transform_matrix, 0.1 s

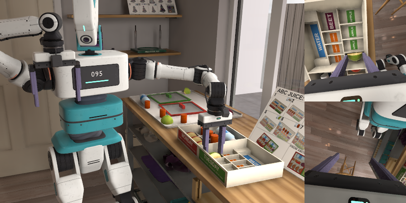R 316 -197 1098, 0 0 -100, 0 100 0, 128. L 490 359 846, 0 0 -100, -14 -99 0, 58. Base. Camera 1337 -389 1394, -84 46 -29, 48 88 0
right matrix: -1.000 0.000 0.000 0.316 0.000 1.000 0.000 -0.197 0.000 0.000 -1.000 1.098; gripper: 0.128
left matrix: 0.990 -0.141 0.000 0.490 -0.141 -0.990 0.003 0.359 -0.001 -0.003 -1.000 0.846; gripper: 0.058
base: 0.000 0.000 0.000

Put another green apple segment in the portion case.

left matrix: 0.990 -0.141 -0.001 0.490 -0.140 -0.990 0.003 0.359 -0.001 -0.003 -1.000 0.872
